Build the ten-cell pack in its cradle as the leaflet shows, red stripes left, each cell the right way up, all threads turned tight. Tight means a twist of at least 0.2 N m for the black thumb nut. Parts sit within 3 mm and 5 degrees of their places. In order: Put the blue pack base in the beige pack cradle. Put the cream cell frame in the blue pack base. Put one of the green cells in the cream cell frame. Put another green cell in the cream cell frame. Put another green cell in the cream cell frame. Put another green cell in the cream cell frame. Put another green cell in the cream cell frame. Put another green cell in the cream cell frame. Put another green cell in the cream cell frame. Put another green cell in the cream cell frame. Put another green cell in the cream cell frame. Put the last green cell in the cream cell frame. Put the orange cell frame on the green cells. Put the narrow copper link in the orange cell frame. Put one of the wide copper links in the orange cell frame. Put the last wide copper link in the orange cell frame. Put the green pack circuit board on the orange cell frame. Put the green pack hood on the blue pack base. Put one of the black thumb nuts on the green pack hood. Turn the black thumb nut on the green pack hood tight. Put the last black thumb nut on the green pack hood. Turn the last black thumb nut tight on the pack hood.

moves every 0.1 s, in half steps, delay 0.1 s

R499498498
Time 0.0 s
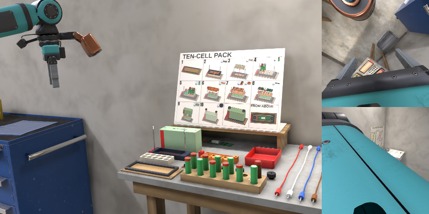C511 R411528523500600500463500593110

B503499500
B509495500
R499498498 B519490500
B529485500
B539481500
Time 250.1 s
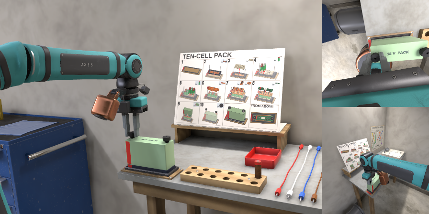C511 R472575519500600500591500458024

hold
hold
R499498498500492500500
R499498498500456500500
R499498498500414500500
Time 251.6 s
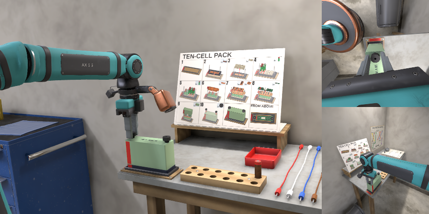C511 R472575519499600500529500596031

R499498498502358499500
R499498498502358499500
R499498498502358499500
R499498498502356499500
R499498498500356500500
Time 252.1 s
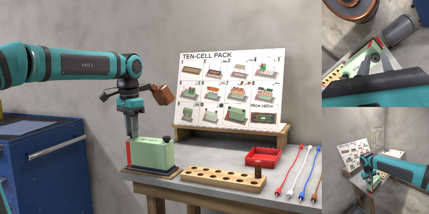C511 R472575519500600500430500571031

R497498499500356500500
R497498499500358500500
R497498499501358502500
R499498498501358502500
R499498498501358502500
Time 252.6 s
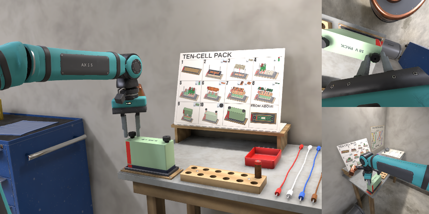C511 R472575519500600500400500492031

R499498498500358500500
R499498498500358500500
R499498498500356500500
R499498498500356500500
R497498499500356500500
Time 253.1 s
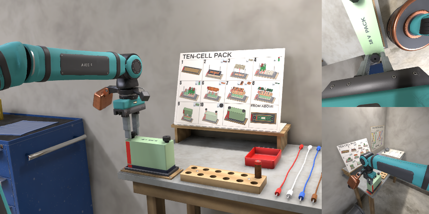C511 R472575519500600500451500413031

R497498499500360500500
R497498499500378500500
R499498498498404501500
R499498498498438501500
hold
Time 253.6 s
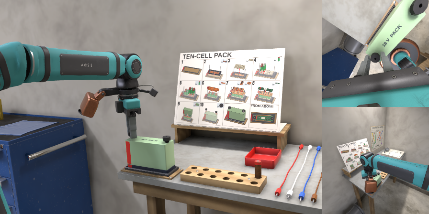C511 R472575519500600500541500409031

hold
hold
hold
R497498499500500500487
hold
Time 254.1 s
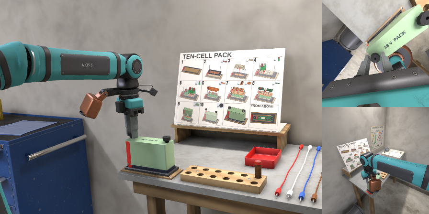C511 R472575519500600500549500413031

hold
hold
R497498499500508500500
R497498499500544500500
R499498498500588500490
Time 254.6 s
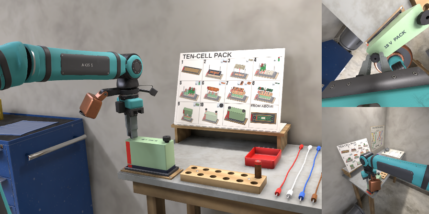C511 R472575519500600500545500411024

R499498498500624500500
R499498498500640500500
R499498498500646500500
R497498499500646500500
R497498499500648500500
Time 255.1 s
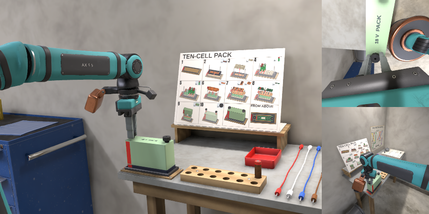C511 R472575519499600500457500410024

R497498499499648498500
R497498499500648500500
R499498498500648500500
R499498498500648500500
R499498498500648500500
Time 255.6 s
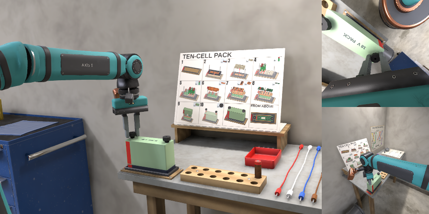C511 R472575519499600500401500488024

R497498499500648500500
R497498499500648500500
R497498499500648500500
R497498499500648500500
R497498499498648501500
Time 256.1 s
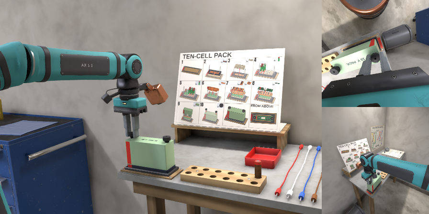C511 R472575519500600501437500577024

R497498499498648501500
R497498499500648500500
R497498499500648500500
R497498499500648500500
R497498499501648502500
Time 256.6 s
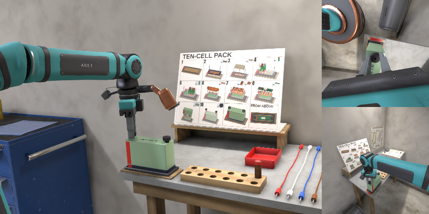C511 R472575519500600500532500595024

R497498499501648502500
R497498499501648502500
R497498499501648502500
R498498501501648502500
R498498501501648502500
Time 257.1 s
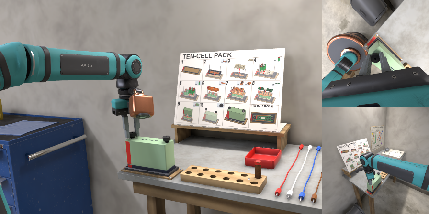C511 R472575519500600500594500533024

R498498501501642502500
R497498499500604500500
R497498499500560500500
hold
hold
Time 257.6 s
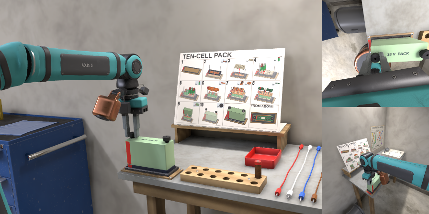C511 R472575519500600500592500461024

hold
hold
R499498498500500500510
R499498498500500500507
hold
hold
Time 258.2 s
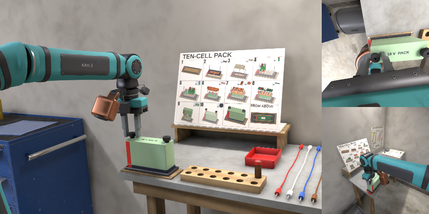C511 R472575519500600500591500459031

R497498499500494500500
R497496499500458500500
R497496499500414500500
R499498498500380500500
R499498498500364500500
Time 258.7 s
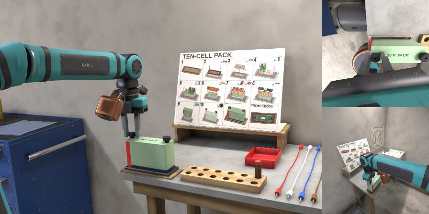C511 R472575519500600500599500484031

R499498498500360500500
R497498499502358499500
R497498499502358499500
R497498499502358499500
R499498498500358500500
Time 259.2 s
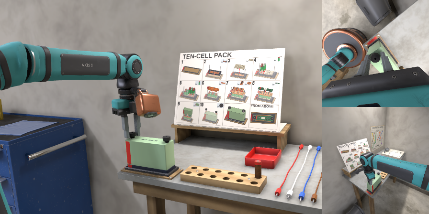C511 R472575519500600500577500564031

R499498498500358500500
R499498498500356500500
R497498499502356499500
R497498499502356499500
R497498499502358499500
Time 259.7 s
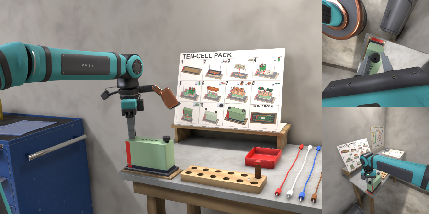C511 R472575519499600500490500600031

R499498498502358499500
R499498498500358500500
R499498498500358500500
R499498498500358500500
R499498498501358502500
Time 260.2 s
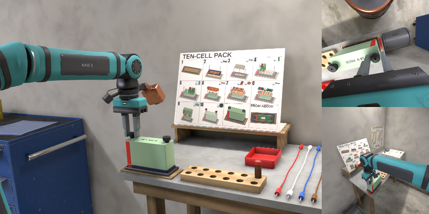C511 R472575519500600500412500548031

R497498499501356502500
R497498499501356502500
R497498499500356500500
R499498498500358500500
R499498498500358500500
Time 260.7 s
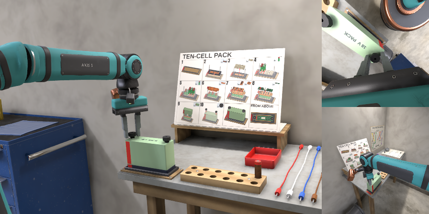C511 R472575519500600500411500454031

R499498498501358502500
R499498498501358502500
R499498498500358500500
R498498501500360500500
R498498501500378500500
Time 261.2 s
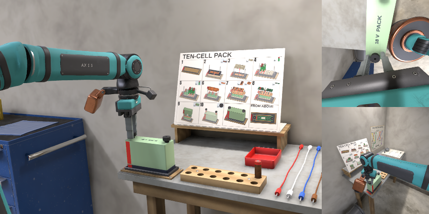C511 R472575519500600500497500400031

R497498499500402500500
R499498498500438500500
hold
hold
hold
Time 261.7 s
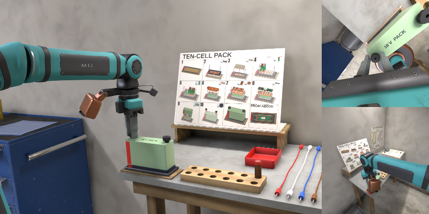C511 R472575519500600500549501413031

hold
R497498499500500500487
hold
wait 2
R497498499500506500500
R497498499500544500490
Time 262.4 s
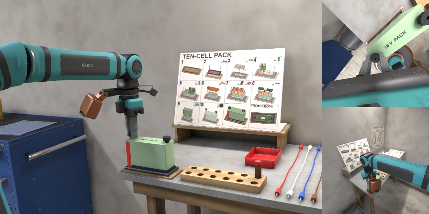C511 R472575519500600500549500413024

R497498499500588500500
R497498499500624500500
R497498499500640500500
R497498499500646500500
R497498499500646500500
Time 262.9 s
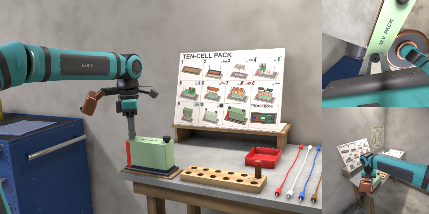C511 R472575519500600500496500400024

R497498499500648500500
R497498499500648500500
R497498499500648500500
R497498499500648500500
R497498499500648500500
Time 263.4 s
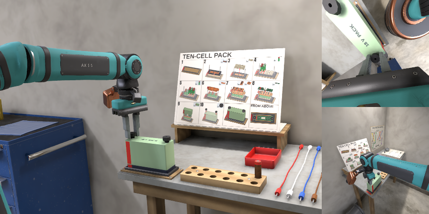C511 R472575519500600500413500450024

R497498499500648500500
R497498499500648500500
R497498499500648500500
R497498499500648500500
R499498498500648500500
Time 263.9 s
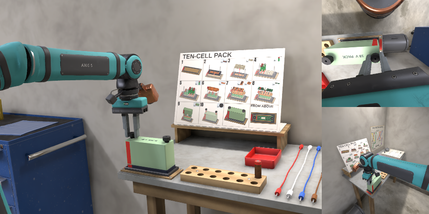C511 R472575519500600500411500546024

R499498498500648500500
R499498498500648500500
R499498498500648500500
R499498498500648500500
R499498498500648500500
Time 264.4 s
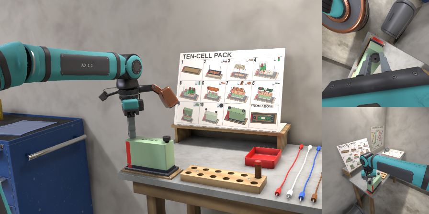C511 R472575519500600500502500600024

R499498498500648500500
R499498498500648500500
R499498498500648500500
R499498498500648500500
R499498498500648500500
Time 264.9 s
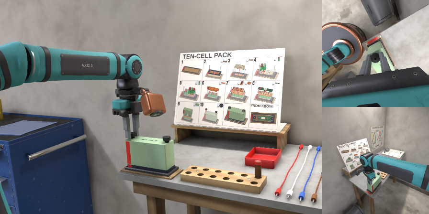C511 R472575519500600500580500560024

R499498498500648500500
R499498498500642500500
R499498498500604500500
R499498498500560500500
hold
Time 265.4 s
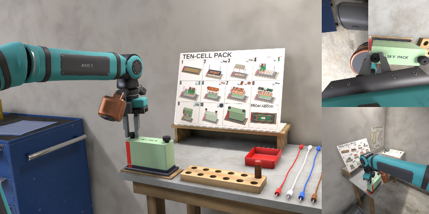C511 R472575519500600500595500469024

hold
hold
hold
R497498499500500500510
R497498499500500500507
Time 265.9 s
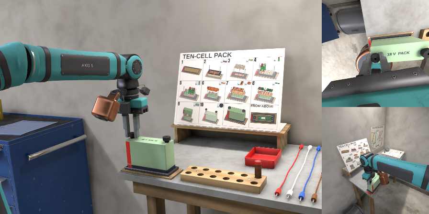C511 R472575519500600500591500459028

hold
hold
R499496498500492500500
R499496498500456500500
R499498498500416500500
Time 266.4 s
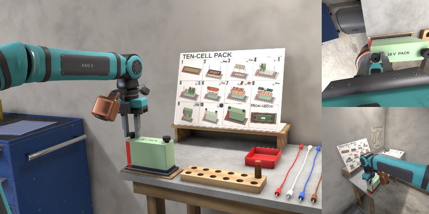C511 R472575519499600500593501464031

R499498498500382500500
R497498499502366499500
R497498499502360499500
R497498499501358497500
R499498498501356497500
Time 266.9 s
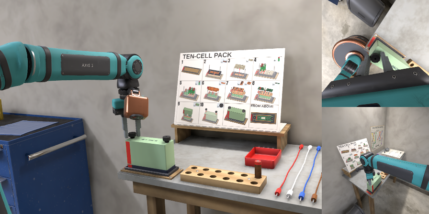C511 R472575519499600500588501547031

R499498498499356498500
R499498498500356500500
R497498499500358500500
R497498499502358499500
R497498499502358499500
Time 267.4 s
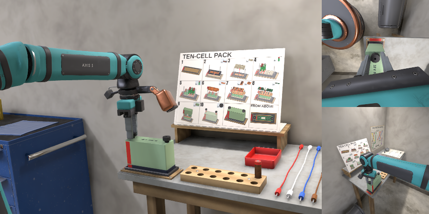C511 R472575519499600500510500600031

R499498498502358499500
R499498498500358500500
R499498498500358500500
R497498499500356500500
R497498499502356499500
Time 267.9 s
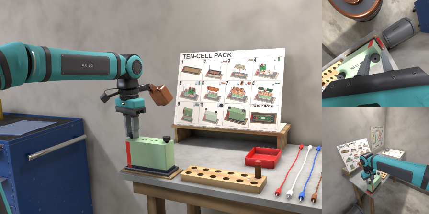C511 R472575519500600499430500571031

R499498498503356501500
R499496498501358502500
R499498498500358500500
R499498498500358500500
R497498499500358500500
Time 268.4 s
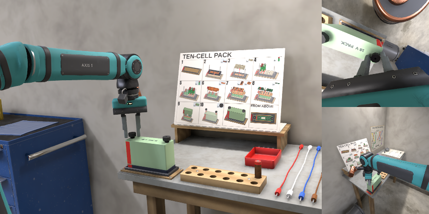C511 R472575519500600500404500473031

R499498498501358502500
R499498498501358502500
R499498498500356500500
R497498499500356500500
R497498499500356500500
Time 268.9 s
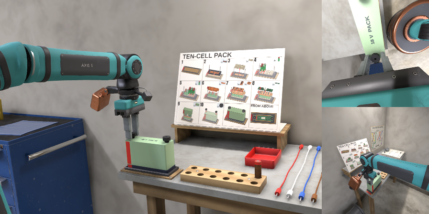C511 R472575519500600500460500409031

R497498499500362500500
R499498498500378500500
R499498498500402500500
R499498498498438501500
hold
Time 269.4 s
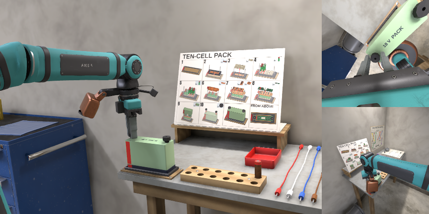C511 R472575519500600501545501411031

R497498499499488498500
hold
hold
R499498498500500500487
hold
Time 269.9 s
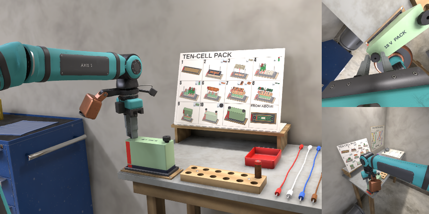C511 R472575519500600500550500413030

hold
hold
R500498500500508500500
R500498500500544500490
R499498498500588500500
R499498498500624500500
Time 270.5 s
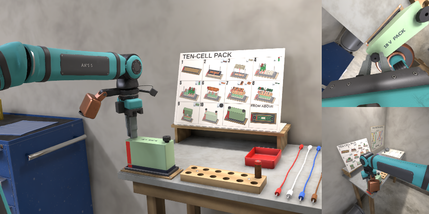C511 R472575519500600500533500406024

R499498498500640500500
R499498498500646500500
R499498498500648500500
R499498498500650500500
R499498498500650500500
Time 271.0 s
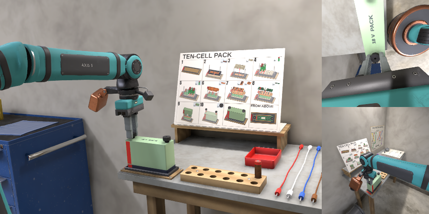C511 R472575519500600500449500414024

R499498498500650500500
R499498496500650500500
R499498496500648500500
R497498497500648500500
R497498499500648500500
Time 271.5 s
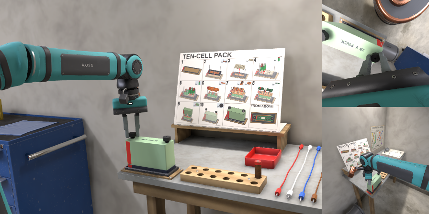C511 R472575519500600500400500498024

R497498499500648500500
R497498499500648500500
R497498499500648500500
R497498499500648500500
R497498499500648500500
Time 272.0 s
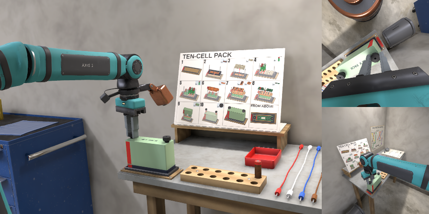C511 R472575519500600500454500589024

R497498499500648500500
R497498499500648500500
R497498499500648500500
R497498499500648500500
R497498499500648500500
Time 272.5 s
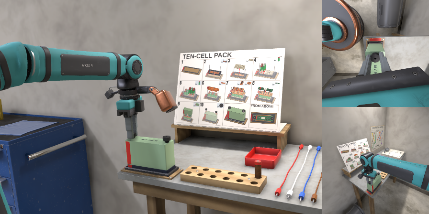C511 R472575519500600500541500591024

R498498501500648500500
R498498501500648500500
R498498501500648500500
R498498501500648500500
R497498499500640500500
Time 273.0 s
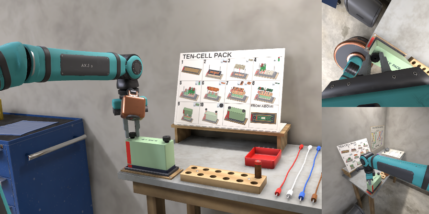C511 R472575519500600500600500503024

R497498499500604500500
hold
hold
hold
hold
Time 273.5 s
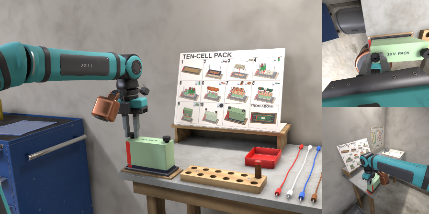C511 R472575519500600500591500459024

hold
R499498498500500500510
R499498498500500500507
hold
hold
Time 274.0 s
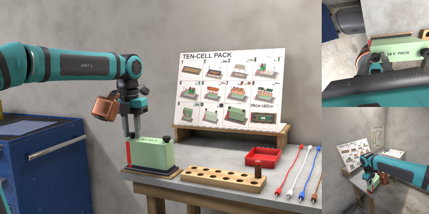C511 R472575519500600500591500459031

R497498499500494500500
R497498499500458500500
R498498501500416500500
R500498500500382500500
R499498498500364500500
R499498498500360500500
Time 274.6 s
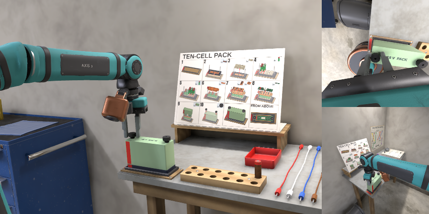C511 R472575519500600500600500492031

R497498499500358500500
R497498499500358500500
R497498499502356499500
R499496498502356499500
R499496498502356499500
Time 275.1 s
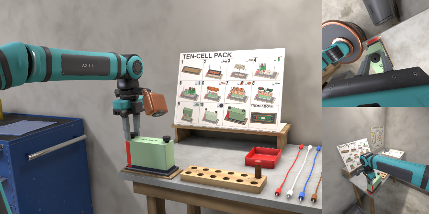C511 R472575519499600500555501583031

R499498498501358497500
R497498499502358499500
R497498499502358499500
R497498499502358499500
R499498498502358499500
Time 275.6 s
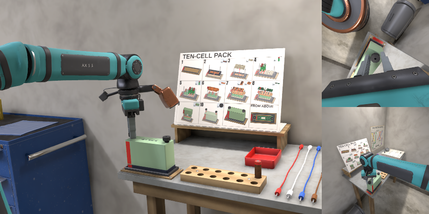C511 R472575519500600500471500596031

R499498498500358500500
R499498498500356500500
R499498498500356500500
R497498499500356500500
R497498499501358502500
